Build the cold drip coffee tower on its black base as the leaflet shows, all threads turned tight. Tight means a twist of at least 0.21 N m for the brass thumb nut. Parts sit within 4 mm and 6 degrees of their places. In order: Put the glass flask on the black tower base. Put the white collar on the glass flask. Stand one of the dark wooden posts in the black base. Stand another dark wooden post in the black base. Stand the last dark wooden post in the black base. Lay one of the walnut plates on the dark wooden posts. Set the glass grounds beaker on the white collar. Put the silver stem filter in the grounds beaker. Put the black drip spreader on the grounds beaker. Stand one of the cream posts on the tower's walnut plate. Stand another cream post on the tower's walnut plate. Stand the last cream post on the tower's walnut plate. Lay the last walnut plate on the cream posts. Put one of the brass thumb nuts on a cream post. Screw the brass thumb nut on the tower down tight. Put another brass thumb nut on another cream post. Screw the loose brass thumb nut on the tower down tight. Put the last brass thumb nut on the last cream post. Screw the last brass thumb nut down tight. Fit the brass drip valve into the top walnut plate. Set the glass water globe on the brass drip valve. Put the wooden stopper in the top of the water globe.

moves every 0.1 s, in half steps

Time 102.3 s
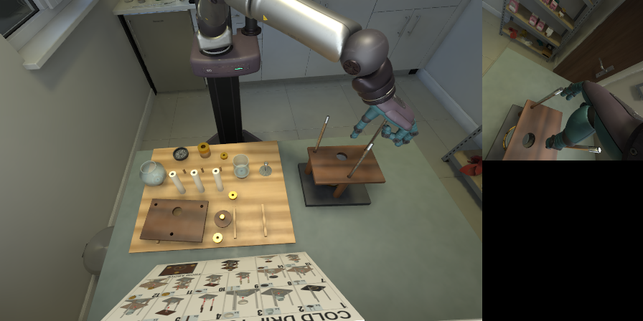C554 R580602342498600495597501477087t515496624i524598626m507597625r490540566l479539560e489536405

R441368511501504499500
R417384512501506499500
R392410517501510499500
R373438519503512500500
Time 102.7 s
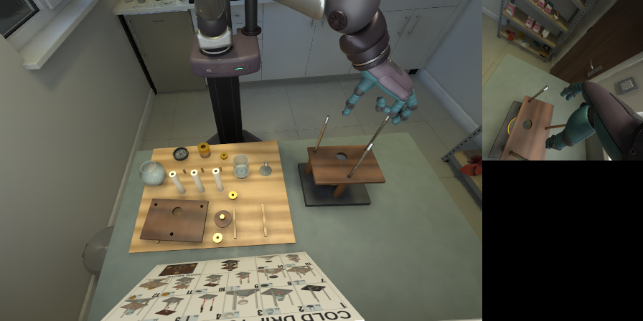C554 R568585344499600495596500473087t515496624i524598626m507597625r490540566l479539560e480526412

R361468522503512500500
R356494522503512500500
R356514522504512499500
R356526522504512499500
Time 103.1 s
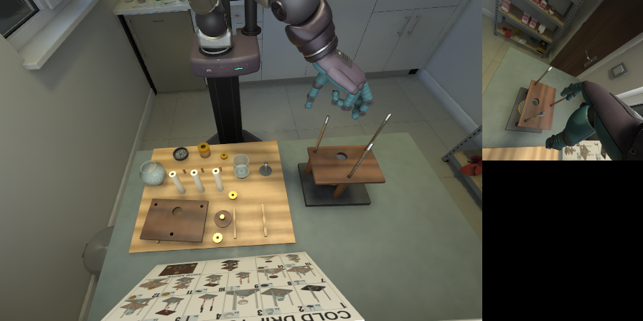C554 R545584347499600497594500466087t515496624i524598626m507597625r490540566l479539560e465517421

R357534521503512500500
R357538521503512500500
R358540522501512499500e421488545
R358542522503512497500
